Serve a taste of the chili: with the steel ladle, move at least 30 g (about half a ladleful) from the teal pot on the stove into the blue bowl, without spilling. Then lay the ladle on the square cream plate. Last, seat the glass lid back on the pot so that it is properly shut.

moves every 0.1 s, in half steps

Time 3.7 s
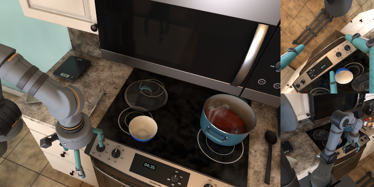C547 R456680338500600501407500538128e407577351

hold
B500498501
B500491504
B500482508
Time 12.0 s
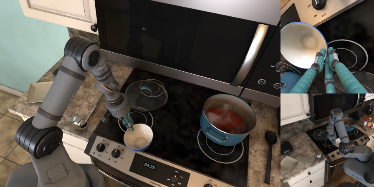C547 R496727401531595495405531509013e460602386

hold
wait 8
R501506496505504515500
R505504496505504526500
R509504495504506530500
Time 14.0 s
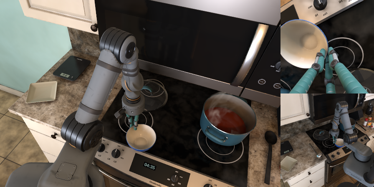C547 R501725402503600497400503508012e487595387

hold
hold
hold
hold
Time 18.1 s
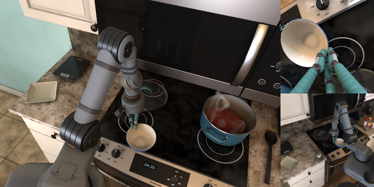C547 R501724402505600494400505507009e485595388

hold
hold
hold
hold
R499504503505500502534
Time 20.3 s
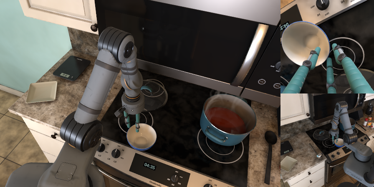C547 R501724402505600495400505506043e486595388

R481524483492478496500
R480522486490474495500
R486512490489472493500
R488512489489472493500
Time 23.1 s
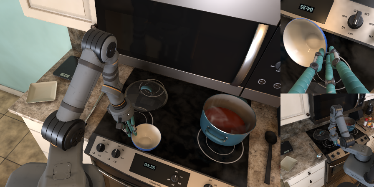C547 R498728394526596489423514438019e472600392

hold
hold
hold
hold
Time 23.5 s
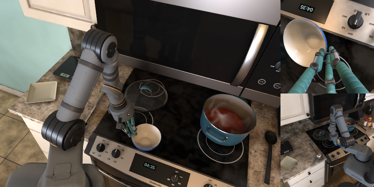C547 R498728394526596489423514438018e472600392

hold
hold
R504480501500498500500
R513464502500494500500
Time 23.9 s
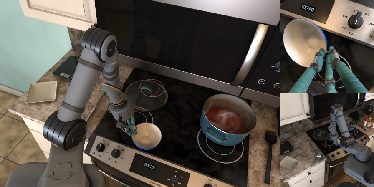C547 R498727394526596490423514438018e472598391

R534472501499488498500
R554486504499480498500
R569494509497476499500
R579496512497474497500
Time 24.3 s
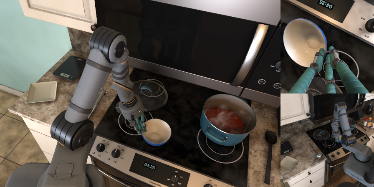C547 R511723395527596494435514426018e480595387

R584498510499472496500
R584498510501470497500
R584498509499472498500
R586498510499472496500
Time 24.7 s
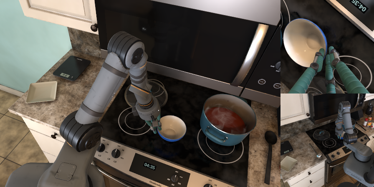C547 R530724397528596500453514413018e493597384

R585500512499474498500
R578502511499476498500
R565506509501484497500
R546508509501494497500
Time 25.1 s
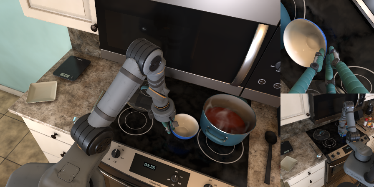C547 R544726398528596504466514407018e507600380

R522504509
hold
hold
R500496500501498497500
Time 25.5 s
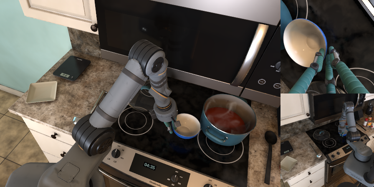C547 R547727399528596505467514407018e509601380

hold
hold
hold
R501500502
R501502502
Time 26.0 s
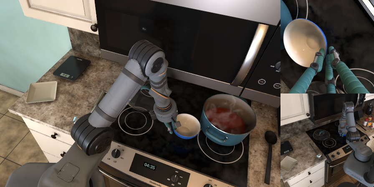C547 R547727399528596505468515406017e509602380

R501504502
R503506501
R503506501
R501504502
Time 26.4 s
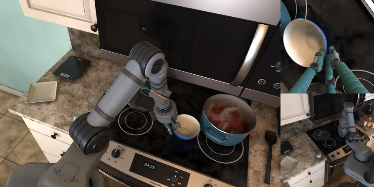C547 R547729399528596505468515407017e509603381

R500498500
hold
hold
hold
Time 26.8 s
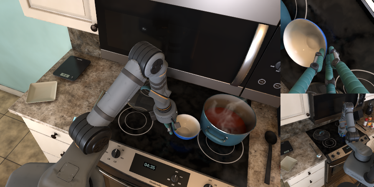C547 R547729399528596505468515406017e509603381

hold
R500498500
R500500500500500500528
hold
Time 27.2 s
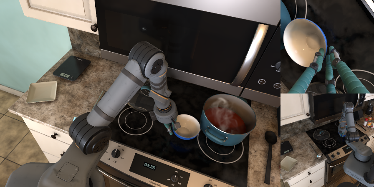C547 R547729399528596506468515407022e509603381

hold
hold
hold
hold
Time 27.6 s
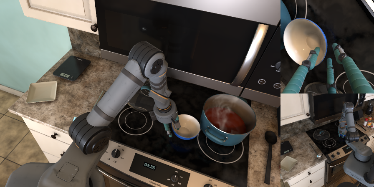C547 R547729399528596505468515407046e509603381

hold
hold
R493476498
R482450498498500501500
R469434496496496501500
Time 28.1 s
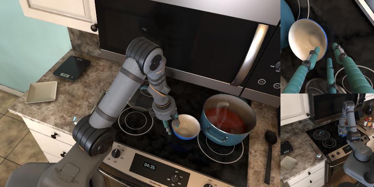C547 R546723400529596505468515406046e507598379

R452432496496492501500
R425454503492480501500
R400480512485468499500
R384494520480460498500
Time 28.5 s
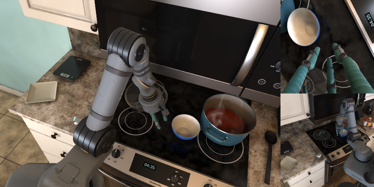C547 R531712400528596503482509402046e494589376

R376500523478456499500
R373504524479454501500
R375506529479454501500
R378508539479454501500
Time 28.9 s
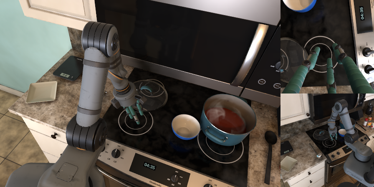C547 R503713406529596498517493402046e475588384

R381514546479454501500
R385518553479454501500
R390520560480454503500
R394524567480454503500
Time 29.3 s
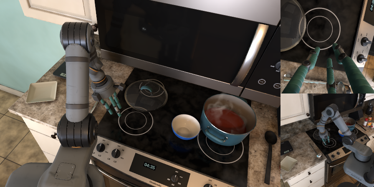C547 R478716418530595493550479416046e456594394

R401528573482456502500
R405530580482456502500
R409532583482456502500
R415532583484458503500
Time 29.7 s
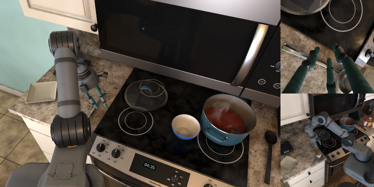C547 R455724438531594488577467445046e440609406

R422530580486462503500
R439524566490470501500
R458518549494478502500
R482508528499488503500
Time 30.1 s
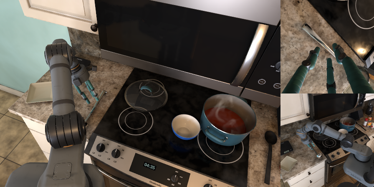C547 R442729450532594486587465464046e430626412

R497502510
hold
hold
hold
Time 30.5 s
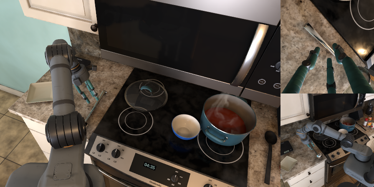C547 R442729451532594487587466464046e430627412

R501500502
R503502503
R506504504
R506506506
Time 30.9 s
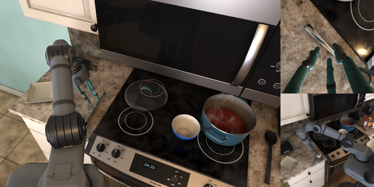C547 R443729452532594487587466464046e430627413

R507506508
R506508506
R508508506
R508508506
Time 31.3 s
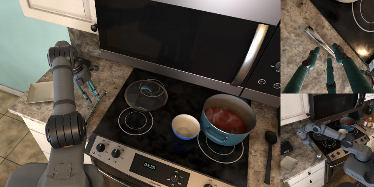C547 R445731453532594487587466464046e431630413

R506506506
R505506507500498500500
R506506506
R506508506
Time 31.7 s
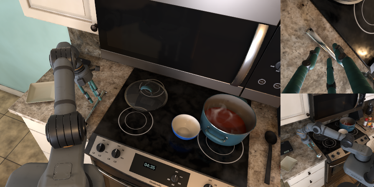C547 R446732454532594487587466465046e432632414

R506508506
R506506506
R506506506
R506508506
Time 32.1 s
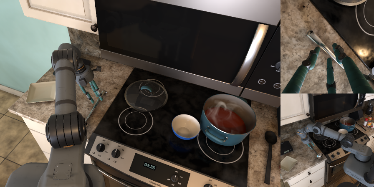C547 R447734455532594487587466465046e433634415

R506508504
R503508501
R500500500
hold
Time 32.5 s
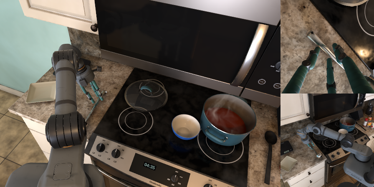C547 R448735456532594488587466465046e433636415

hold
hold
hold
hold
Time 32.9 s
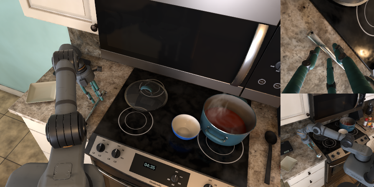C547 R448735456532594488587466465046e433636415

hold
hold
hold
hold
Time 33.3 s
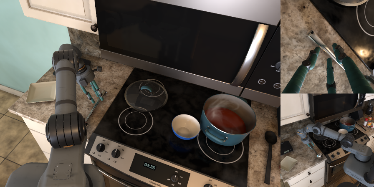C547 R448735456532594488587466465046e433636415

hold
hold
hold
hold
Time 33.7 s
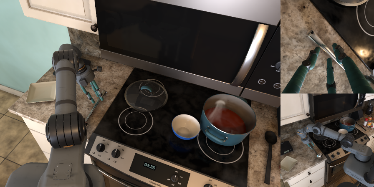C547 R448735456532594488587466465046e433636415

hold
hold
R500504500
R500508500
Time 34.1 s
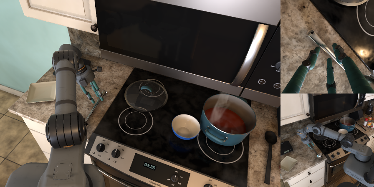C547 R448735456532594488587466465046e433636415

R500510500
R500510500
R501508502
R501508502
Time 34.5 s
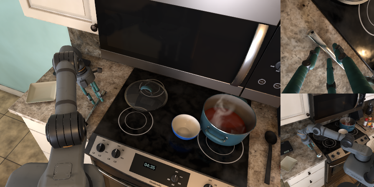C547 R448737456532594488587466465046e433638415

R500508500
R500510500
R500510500
R500500500
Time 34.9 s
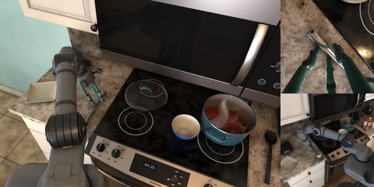C547 R448738456532594488587466465045e433639415

hold
hold
hold
hold
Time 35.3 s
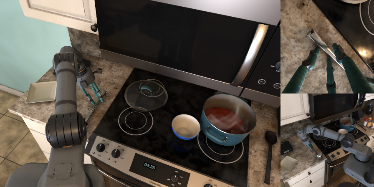C547 R448738456532594488587466465046e433639415

hold
R500500500500500500460
R500498500500500500460
R500498500500500500460
R500500500499500498460
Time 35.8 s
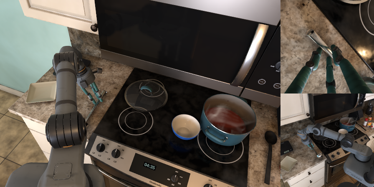C547 R448738456532594488587466465029e433638415

hold
R500500500500500500500
hold
hold
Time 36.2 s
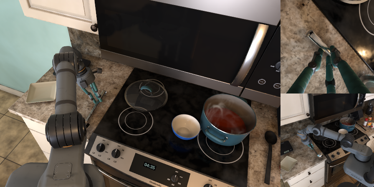C547 R448738456532594487587465465025e433639415

hold
hold
hold
hold
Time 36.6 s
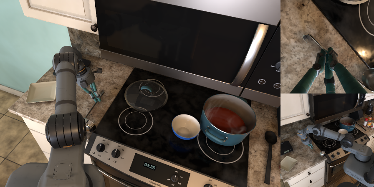C547 R448738456533594487587465466009e433639415

R497484492
R491466482
R489454468
R485450457
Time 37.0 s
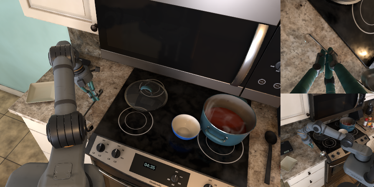C547 R446731451532594489587466465009e432629413

R481452445
R476456438
R480464443
R484472455
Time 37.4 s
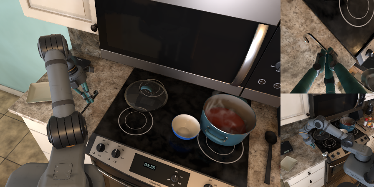C547 R441722439532594489587466465009e429613406

R491486475
R499496492
hold
R500500500
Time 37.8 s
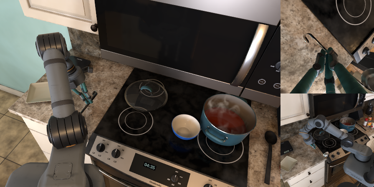C547 R441721437532594488587465465009e429611405

R503500497498502501500
R517498481499512503500
R537496461501526504500
R565494443502534506500
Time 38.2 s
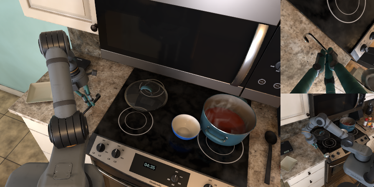C547 R444720433530594486583467456009e432608404

R584490432502538506500
R597488432504536505500
R604486434505532502500
R607484437506526500500
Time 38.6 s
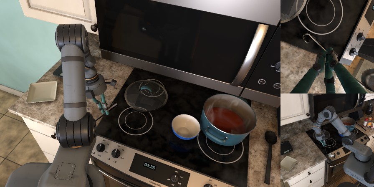C547 R465718419523596484569473433009e450598398

R609482442508522497500
R610480446508518497500
R612480450508514497500
R615480453509510495500
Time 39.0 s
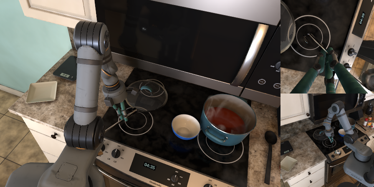C547 R492713405522597489558478421009e468590388

R616478455509508495500
R614476457510506492500
R616476457510504492500
R617478459510502492500
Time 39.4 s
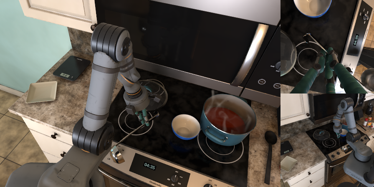C547 R517708395527596497554482418009e483585375

R618478461510502492500
R616476461510502492500
R616476461512502492500
R616476461512502492500
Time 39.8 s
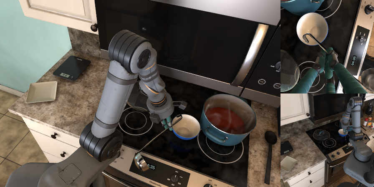C547 R543703386533594506552487416009e497583362

R617476459510502492500
R615476459512502492500
R614474462514500491500
R614466462517498488500
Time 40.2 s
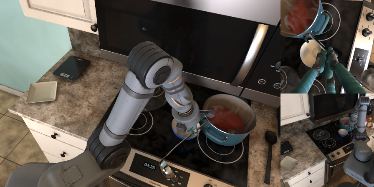C547 R565699378538591513551491414009e509583349

R610462463520496484500
R590462472524492483500
R572462481524490483500
R562458484523490481500
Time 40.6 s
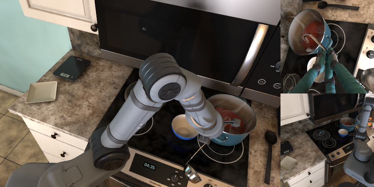C547 R588689371549580534556500417009e516583339

R557448486532482476500
R554434490544474468500
R535426496549470464500
R510422505551468463500
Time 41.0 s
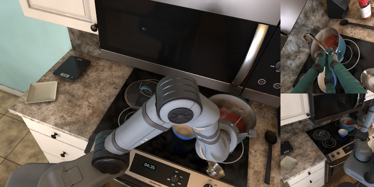C547 R598676369557555561569508428009e523586325

R488422513550466461500
R471426519549464459500
R459426521549464459500
R449426524548462462500
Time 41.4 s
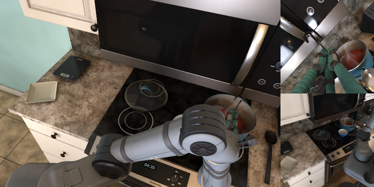C547 R592657372546504589589503454009e537597313

R448434527548462462500
R454446531546466462500
R475476537536472470500
R496508542526480478500
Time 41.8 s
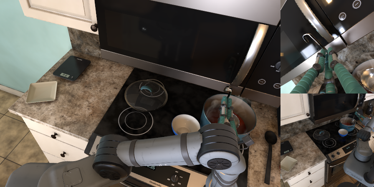C547 R585648379520469593596489475009e550613313

R511528538517488488500
R520536533509496495500
R516526520
hold
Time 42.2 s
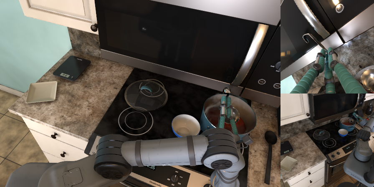C547 R589655385516462591596486477009e556628319

R500500500498500501500
hold
hold
R514514504505500507500
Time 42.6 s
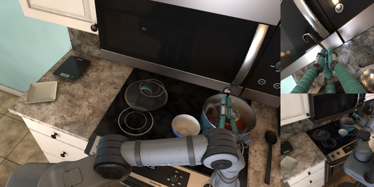C547 R589655384516463591597486478009e556627319

R525530504508500516500
R534540505509502520500
R540544505508502523500
R540544505509502525500
